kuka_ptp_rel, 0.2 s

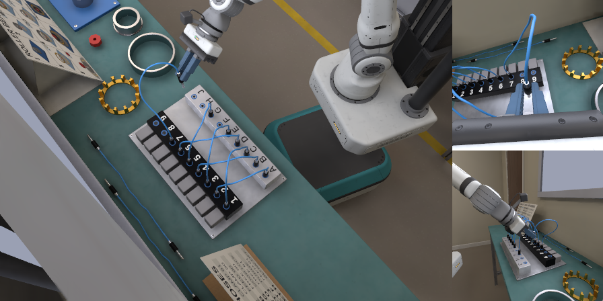R joints 22 9 115 67 38 -82, 612 -85 189, 69 33 -64, 27 -94 -20, 13. Torso joints 412. Base. Camera 760 547 1195, -16 -35 -92, -93 37 2

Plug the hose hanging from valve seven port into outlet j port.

PTP_REL {A1 1.97, A2 0.24, A3 7.71, A4 13.50, A5 -1.04, A6 -25.10}
GRIP(0.5)
